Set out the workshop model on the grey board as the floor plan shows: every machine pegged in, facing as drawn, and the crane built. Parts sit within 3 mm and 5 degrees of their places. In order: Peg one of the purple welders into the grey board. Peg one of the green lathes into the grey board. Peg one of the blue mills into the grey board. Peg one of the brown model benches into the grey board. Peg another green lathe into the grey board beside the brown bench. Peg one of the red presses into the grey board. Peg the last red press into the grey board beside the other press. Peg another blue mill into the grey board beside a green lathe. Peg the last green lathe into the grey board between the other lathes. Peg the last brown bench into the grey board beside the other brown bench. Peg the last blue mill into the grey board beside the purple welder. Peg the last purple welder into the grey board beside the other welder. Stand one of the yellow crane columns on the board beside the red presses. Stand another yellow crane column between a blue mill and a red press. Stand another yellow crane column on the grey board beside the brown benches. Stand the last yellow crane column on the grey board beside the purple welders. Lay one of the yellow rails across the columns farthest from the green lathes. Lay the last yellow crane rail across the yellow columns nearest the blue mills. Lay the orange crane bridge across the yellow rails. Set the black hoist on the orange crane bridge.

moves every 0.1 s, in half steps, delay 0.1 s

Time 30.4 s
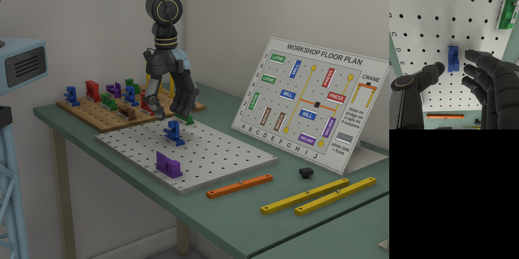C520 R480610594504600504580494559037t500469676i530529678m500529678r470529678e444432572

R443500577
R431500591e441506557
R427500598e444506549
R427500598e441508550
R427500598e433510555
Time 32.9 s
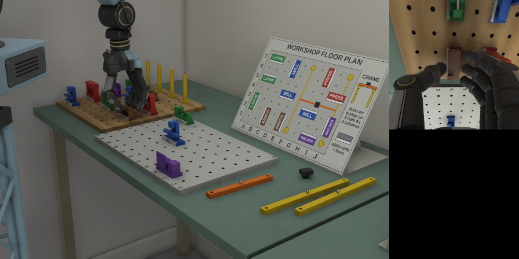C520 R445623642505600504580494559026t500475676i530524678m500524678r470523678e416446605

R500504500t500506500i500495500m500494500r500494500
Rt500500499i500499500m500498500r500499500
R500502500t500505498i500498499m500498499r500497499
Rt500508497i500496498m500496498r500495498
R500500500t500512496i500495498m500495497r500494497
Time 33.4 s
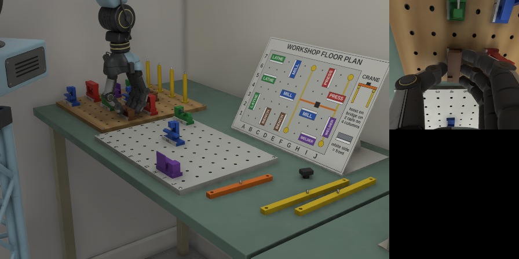C520 R445624642505600504580494559022t500476676i530522678m500522679r470521679e416447606

R500498500m500495498
R500494500r500494498
R500490500
R500486500
R500482500
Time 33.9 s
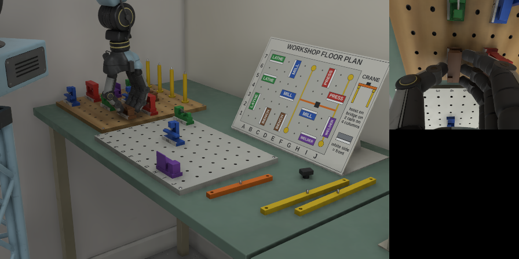C520 R445622642505600504580494559022t500477676i530522678m500521678r470521678e415445605

R501480498
R500486493500504500500
R501494484499512502500
R504500469499526502500
R509502453500538500500
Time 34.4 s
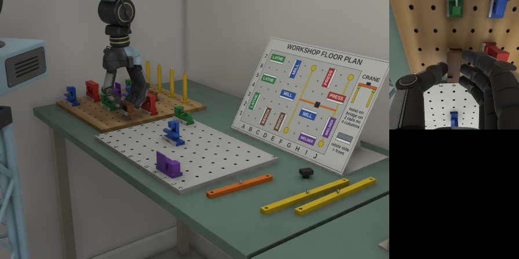C520 R445619638505600503586494551022t500477676i530522678m500521678r470521678e414442602

R511500436500554500500
R514500421500566500500
R515500412500572500500
R518500407498576499500
R516500406498576499500
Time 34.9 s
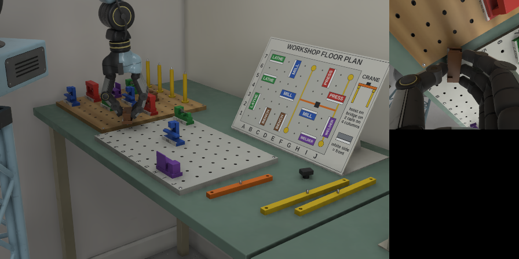C520 R449619616506600500599494491022t500477676i530522678m500521678r470521678e417439598

R515500407500576500500
R517500408500574500500
R516500413500570500500
R511500428497558501500
R509500442497546501500
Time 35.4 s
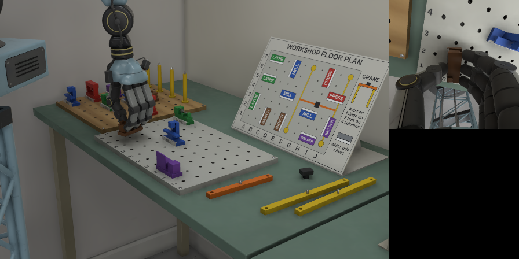C520 R453619593505600496572494431022t500477676i530522678m500521678r470521678e428436590

R505500463500532500500
R504500476500518500500
R503500488498508499500
hold
hold
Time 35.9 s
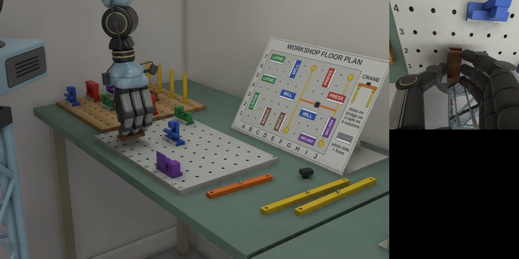C520 R454619587505600495559493420022t500477676i530522678m500521678r470521678e431436587

hold
R500506500502498501500
R499512502503496499500
R499512502
R499512502
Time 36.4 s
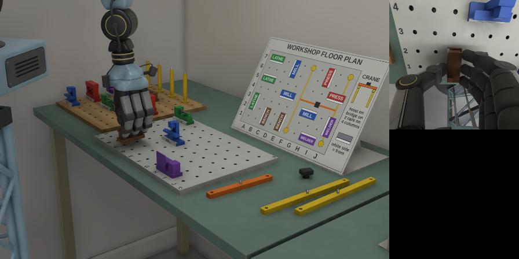C520 R454621587505600496561494421022t500477676i530522678m500521678r470521678e436437585

R499512502
R500512500
R500508500
R500504500
R500502500
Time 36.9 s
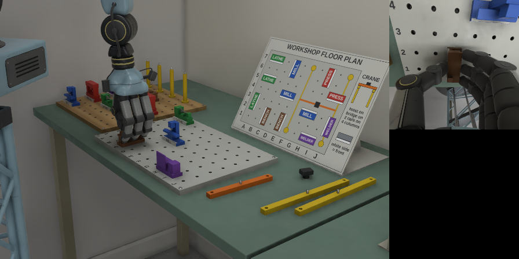C520 R454624587505600496561494421021t500477676i530522678m500521678r470521678e440439585

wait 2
R500500500t500505498i500497499m500497499r500497499
R500498500t500499500i500499500m500499500r500499500
Ri500501500m500501500r500501500
hold
Rt500500499i500502500m500502500r500502500
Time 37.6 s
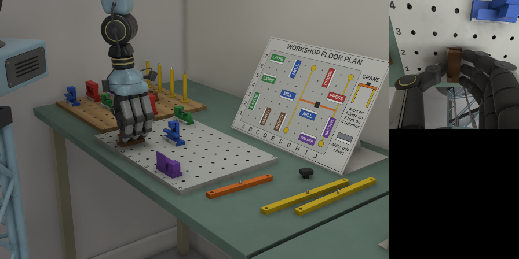C520 R454623587505600496561494421024t500475676i530523678m500522678r470522678e440439585

Rt500499500
Rt500495500i500505500m500505500r500505500
R500498500t500494500i500505500m500505500r500506500
R500488500t500495500i500504500
R500478500
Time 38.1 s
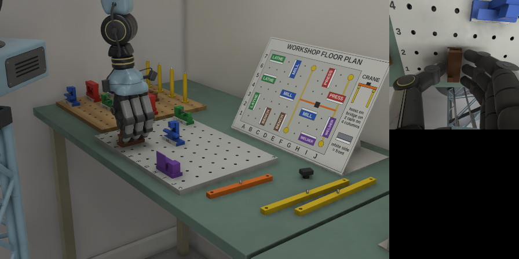C520 R454623587505600496561494421033t500471676i530528678m500527678r470527678e439438585

R497466501
R498462506500496500500
R491474521500488500500
R485490538498476499500t500501500i500499500r500499500
R478498562498464499500
